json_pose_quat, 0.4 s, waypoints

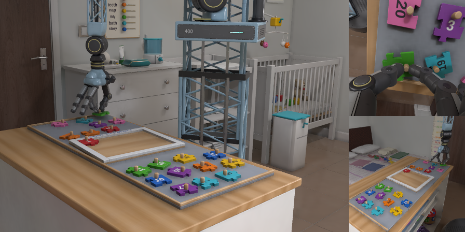R 295 -432 60, 0 0 -100, 93 -38 0, 6, tips 0 -17 175, 30 114 166, 0 13 178, -30 114 166. Base. Camera 1973 451 480, -93 -29 -24, -30 95 1
{"arm": {"position": [0.295, -0.432, 0.060], "rotation": [0.001, 0.830, 0.558, -0.001], "gripper": 0.006, "thumb": [0.000, -0.017, 0.175], "index": [0.030, 0.114, 0.166], "middle": [0.000, 0.013, 0.178], "ring": [-0.030, 0.114, 0.166]}, "base": [0.000, 0.000, 0.000]}

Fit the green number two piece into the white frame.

{"arm": {"position": [0.359, -0.398, 0.094], "rotation": [0.001, 0.924, 0.382, -0.002], "gripper": 0.000, "thumb": [0.000, -0.010, 0.173], "index": [0.030, 0.101, 0.174], "middle": [0.000, 0.002, 0.173], "ring": [-0.030, 0.103, 0.173]}}
